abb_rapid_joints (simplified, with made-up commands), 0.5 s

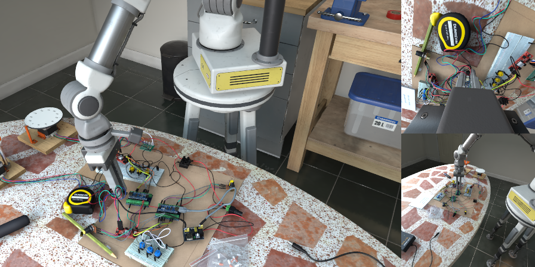R joints -55 55 -14 87 29 46 47, 365 410 30, -16 6 -99, -38 -92 0, 10. Torso joints 264. Camera 313 984 625, -18 -77 -62, -97 22 1
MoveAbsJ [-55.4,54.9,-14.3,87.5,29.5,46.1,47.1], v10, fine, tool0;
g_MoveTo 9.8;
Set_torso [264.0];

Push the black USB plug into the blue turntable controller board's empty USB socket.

MoveAbsJ [-55.9,54.6,-14.3,88.1,29.7,45.7,47.7], v10, fine, tool0;
g_MoveTo 5.4;
